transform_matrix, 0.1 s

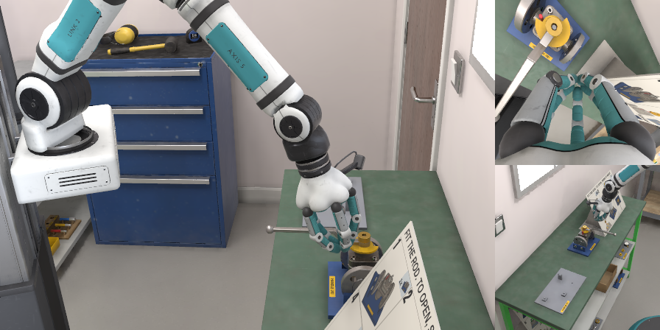R 551 -344 1029, 26 -18 -95, -54 -84 1, 11, tips 0 -13 147, 10 -3 148, 8 11 147, -8 11 147, -13 -4 147. Camera 198 -1186 1640, 19 88 -44, 97 -24 -5
matrix: 0.800 -0.538 0.264 0.551 -0.507 -0.843 -0.179 -0.344 0.319 0.009 -0.948 1.029; gripper: 0.011; thumb: 0.000 -0.013 0.147; index: 0.010 -0.003 0.148; middle: 0.008 0.011 0.147; ring: -0.008 0.011 0.147; little: -0.013 -0.004 0.147

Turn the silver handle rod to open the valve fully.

matrix: 0.705 -0.624 0.338 0.528 -0.570 -0.782 -0.254 -0.360 0.422 -0.014 -0.906 1.024; gripper: 0.000; thumb: 0.000 -0.009 0.146; index: 0.003 -0.001 0.149; middle: 0.005 0.006 0.147; ring: -0.005 0.007 0.147; little: -0.007 -0.002 0.147
